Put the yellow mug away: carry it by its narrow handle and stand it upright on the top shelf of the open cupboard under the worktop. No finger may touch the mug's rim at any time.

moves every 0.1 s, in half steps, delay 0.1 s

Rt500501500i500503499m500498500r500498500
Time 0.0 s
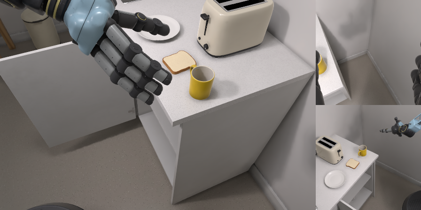C551 R498581346586550490491496400153t500408676i530590678m500590678r470590678e380460304

Rt500492495i500514493m500499499r500499499
Rt500507503i500514493m500485505r500485505
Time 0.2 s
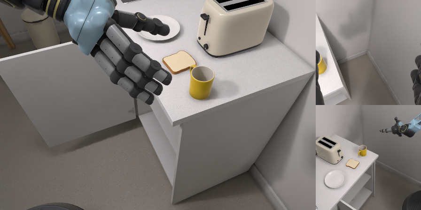C551 R498581346586550490491496400153t500408676i530592678m500589678r470589678e380460304

Rt500523508i500514492m500485504r500485504
Rt500522509i500514492m500485504r500485504
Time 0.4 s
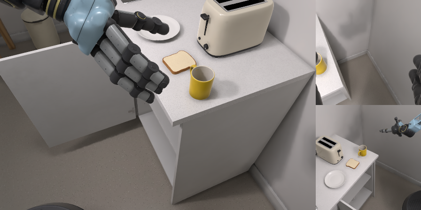C551 R498581346586550490491496400153t500407676i530602673m500583680r470583680e380460304

Rt500523507i500513491m500485503r500485503
Rt500516504i500513491m500485503r500485503
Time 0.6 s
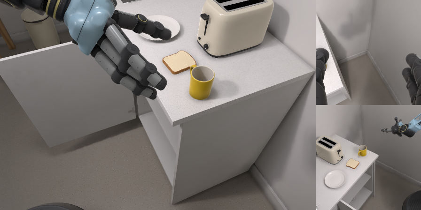C551 R498581346586550490491496400127t500424682i530610668m500574682r470574682e380460304

Ri500512490m500485502r500485502
Rt500508501i500508493m500485501r500485501
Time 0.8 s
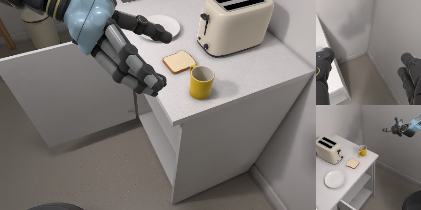C551 R498581346586550490491496400109t500433684i530617663m500564684r470564684e380460304

Rt500507501i500506495m500487501r500485501
Rt500506500i500503498m500489500r500485500
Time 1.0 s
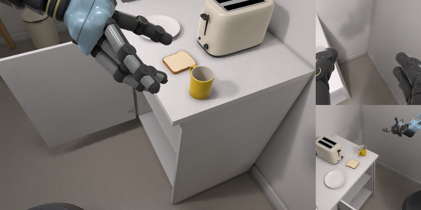C551 R498581346586550490491496400096t500437685i530622658m500556685r470556685e380460304

Rt500506500m500491499r500485499
Rt500505500i500501499r500485499
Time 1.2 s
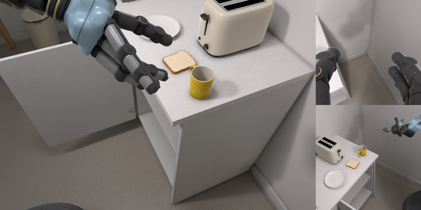C551 R498581346586550490491496400086t500441685i530625656m500549685r470547685e380460304

Rt500506499i500501499m500495498r500485498
R503506514500502500500t500506500m500495499r500485498
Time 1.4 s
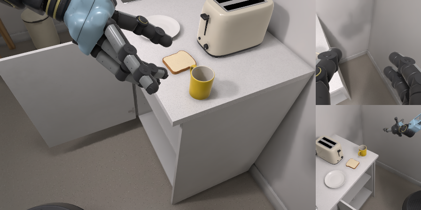C551 R498581346586550490491496400079t500443685i530625656m500545684r470538684e380460304

R508518535503504500500t500506499m500495498r500485497
R512532559503508500500t500506499m500495499r500486497
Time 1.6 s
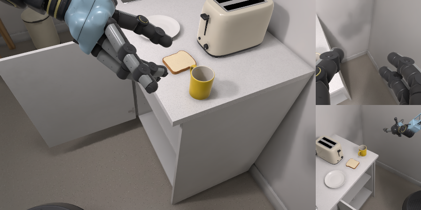C551 R499582348586550490490496401072t500447685i530626655m500542683r470529683e381460304

R517540575504510499500t500507499m500495498r500486496
R518546585504512499500t500507498m500495498r500486495
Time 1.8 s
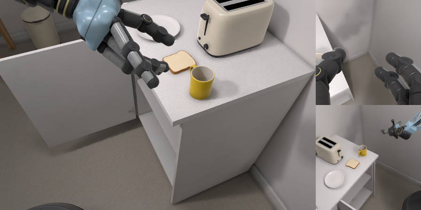C551 R500586355586550487487497401066t500450684i530626655m500539682r470520681e389462307

R519548590504512499500t500508498m500496498r500486495
R520550594507512498500t500508498m500496498r500488495
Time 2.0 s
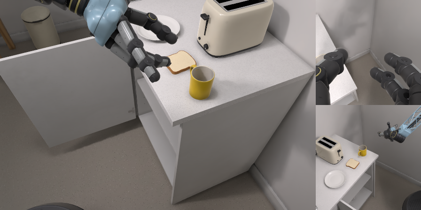C551 R502590364585550484482499402058t500454683i530626655m500536681r470512678e400464313

R520552594507512498500t500509497m500496498r500491495e599552570
R520552592507514498500t500509497m500496498r500494496e593558573
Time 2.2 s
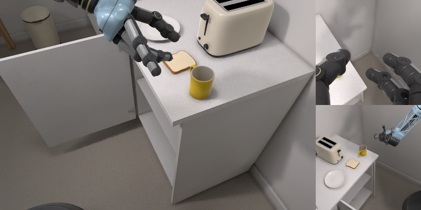C551 R504596374585550482478502403052t500459682i530626655m500534680r470505675e411469320

R520552592507514498500t500509496r500496496e583562575
R521550593507516498500t500509496r500496496e574566579
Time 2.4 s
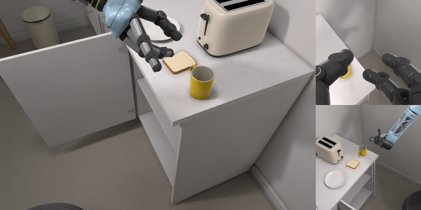C551 R506601383584550478472504404044t500464680i530626655m500531678r470501673e421475328

R520552592507516498500t500508496e565570579
R523554592508516497500r500497496e558574581
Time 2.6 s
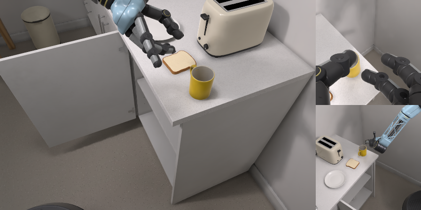C551 R509607393582551474466507406038t500469678i530626655m500531678r470499670e429482336

R524554590508518497500e551578580
R523556589511520497500e545584580
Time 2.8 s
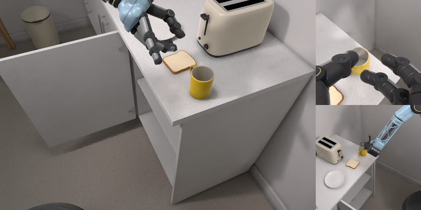C551 R511612403581551470460510409035t500473676i530626655m500531678r470497668e436490345

R524558587511522497500e541588578
R525558583513526496500e537592577
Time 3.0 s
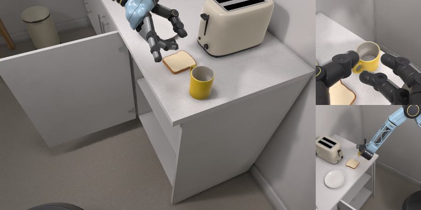C551 R513618412578552465453513413034t500473676i530626655m500531678r470496667e441499353

R527558576514530497500e532596573
R524552559514530497500
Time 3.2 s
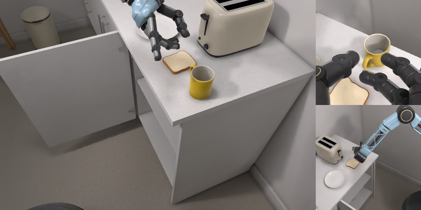C551 R516625420575552459444518419034t500473676i530626655m500531678r470496667e445509362

R520540536514526497500
R516528515511522497500
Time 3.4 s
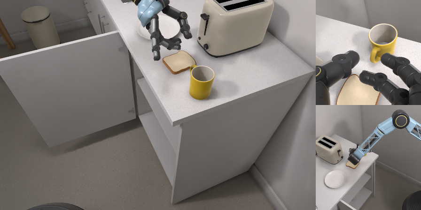C551 R518630426570554453435522427034t500473676i530626655m500531678r470496667e448519369

R511518503510518498500
R507510498507512498500
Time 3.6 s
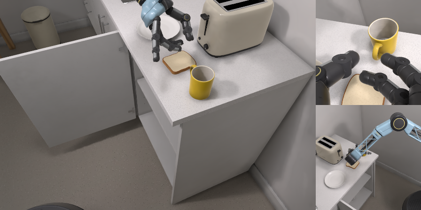C551 R520633427567555450429525434034t500473676i530626655m500531678r470496667e449524372

hold
hold
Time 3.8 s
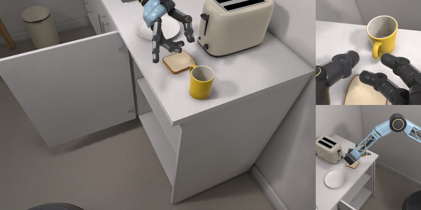C551 R521634427565556448427527437034t500473676i530626655m500531678r470496667e450526373

hold
R500504500
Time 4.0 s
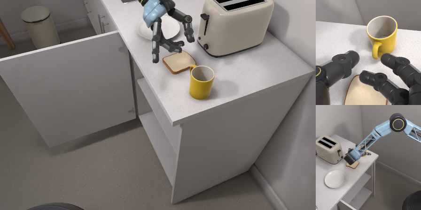C551 R520633427565556449427527437034t500473676i530626655m500531678r470496667e450526373

R501520501
R506540503
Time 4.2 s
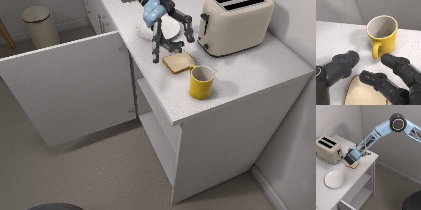C551 R521634427565556449427527437034t500473676i530626655m500531678r470496667e450526373

R511556500500502500500e517542514
R515562493500504500500e521548510
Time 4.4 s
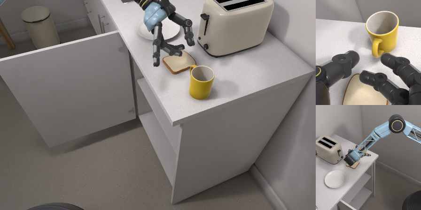C551 R521639427565556449427527437034t500473676i530626655m500531678r470496667e450529374

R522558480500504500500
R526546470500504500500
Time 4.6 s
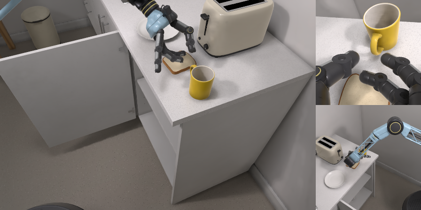C551 R523646426564556447426526438034t500473676i530626655m500531678r470496667e453534375

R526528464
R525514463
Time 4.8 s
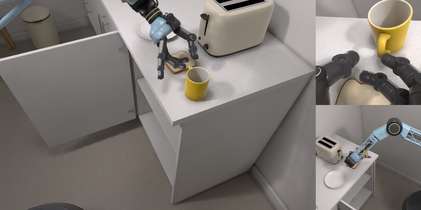C551 R526650422563556446425526440034t500473676i530626655m500531678r470496667e455537375

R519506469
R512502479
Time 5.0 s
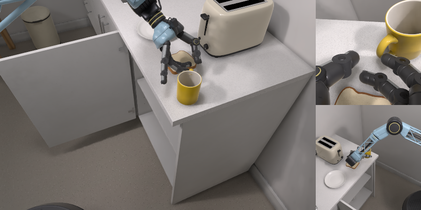C551 R529651418563556446425527440034t500473676i530626655m500531678r470496667e456537373

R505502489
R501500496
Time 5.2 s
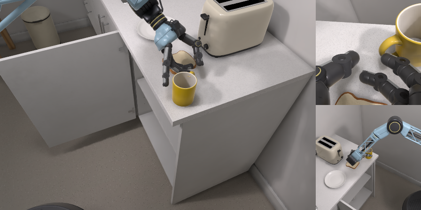C551 R530652417563556446425527439034t500473676i530626655m500531678r470496667e457536372

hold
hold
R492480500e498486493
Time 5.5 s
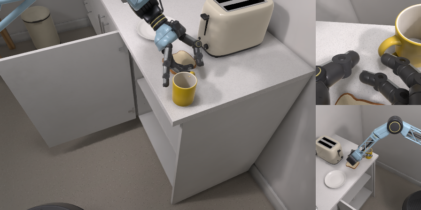C551 R530652417563556446425527439034t500473676i530626655m500531678r470496667e457536372

R482458502501502499500e493472490
R479444505503512497500e487472496
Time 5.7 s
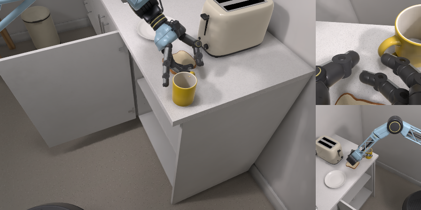C551 R529651417563556446425526439034t500473676i530626655m500531678r470496667e457535371

R480446506501522496500e489490506
R489456509503530494500
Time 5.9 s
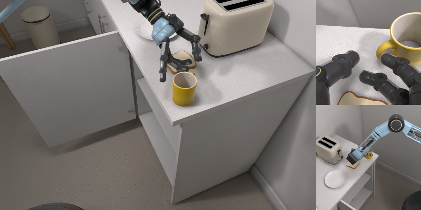C551 R527644417562556445423528442034t500473676i530626655m500530678r470496667e455532371

R492468509504536493500
R493476510504538493500
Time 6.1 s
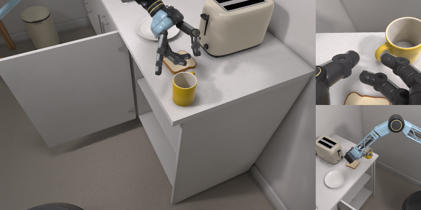C551 R525640418557556440418530451034t500473676i530626655m500530678r470496667e455532372

R493482510503538491500
R496486507503538491500
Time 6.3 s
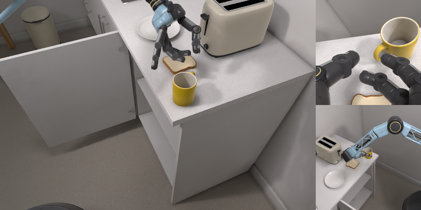C551 R524637418550556433413533463034t500473676i530626655m500530678r470496667e454535374

R497488509503536491500
R496490510504536493500
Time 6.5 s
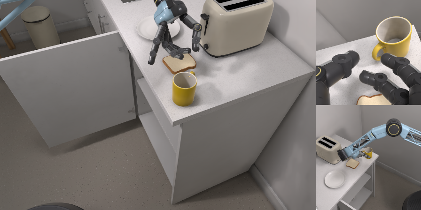C551 R524635419542555428410536476034t500473676i530626655m500530678r470496667e454540377

R496492510504536493500
R497494509503534491500
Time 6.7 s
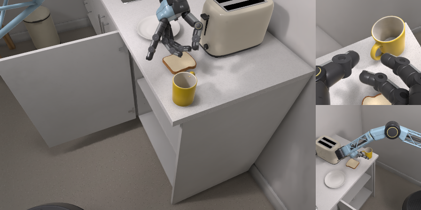C551 R523634420533555424408539488034t500473676i530626655m500530678r470496667e454545380

R496496507501530493500e492550528
R496496507501526496500e489542523
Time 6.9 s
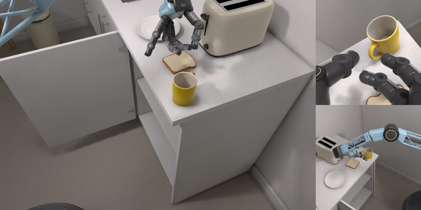C551 R522633421525556421409541501034t500473676i530626655m500530678r470496667e455550382

R497496506501520496500
hold
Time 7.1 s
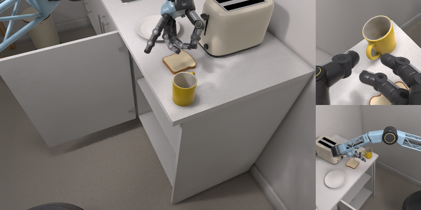C551 R522633422518556419410543510034t500473676i530626655m500530678r470496667e453555385

hold
hold
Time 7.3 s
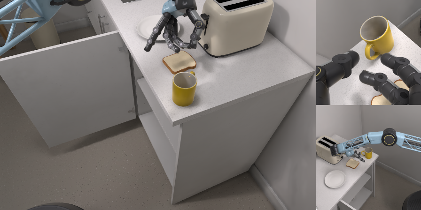C551 R522633422514556418411543514034t500473676i530626655m500530678r470496667e453557385

R501520499
R504544496
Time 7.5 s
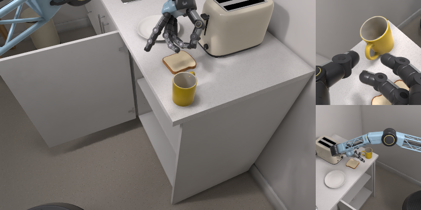C551 R522633422515556418411544514034t500473676i530626655m500530678r470496667e453557385

R508562491
R514564486
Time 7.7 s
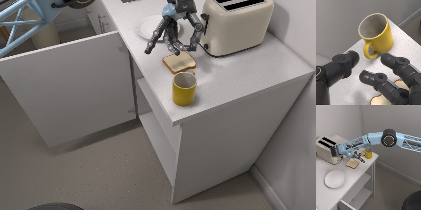C551 R522637422515556418411544514034t500473676i530626655m500530678r470496667e454560386

R518558473
R523548464
